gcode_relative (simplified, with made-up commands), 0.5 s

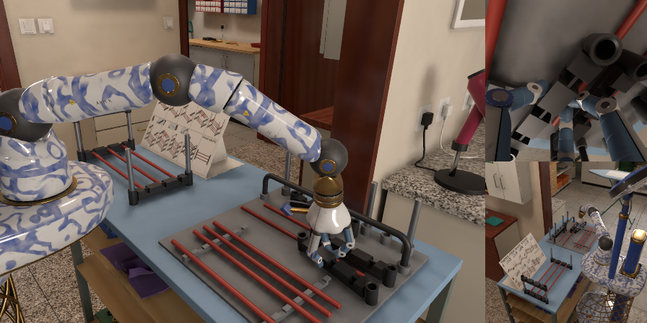R 513 -473 844, 18 -1 -98, 98 1 18, 18, tips 0 -32 147, 2 7 144, -10 6 142. Base. Camera -102 -852 1366, 62 68 -40, 74 -67 2

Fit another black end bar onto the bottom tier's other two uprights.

G91 G1 X-0.1 Y-0.2 Z26.3 A0.0 B0.0 C0.0 S2.6
M100 (thumb) 0.0 1.2 -0.4
M100 (index) 1.9 0.3 2.3
M100 (middle) 1.0 -0.1 -0.3
